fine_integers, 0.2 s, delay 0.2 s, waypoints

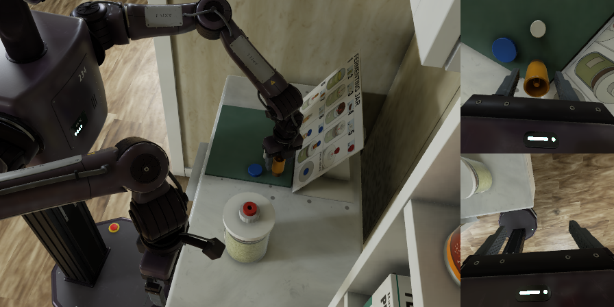R 446 -296 366, 0 0 -100, 0 -100 0, 110. L 593 233 62, -1 0 -100, 83 56 -1, 62. Base. Camera 607 -571 1095, -13 61 -78, 97 24 2
44552,-29580,36629,31407,5,-28,11000,59348,23301,6204,-14685,-27698,37,6157,0,0,0

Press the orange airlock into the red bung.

44556,-29566,36627,31405,3,-14,11000,59304,23213,6159,-14752,-27690,51,2157,4,-5,-6
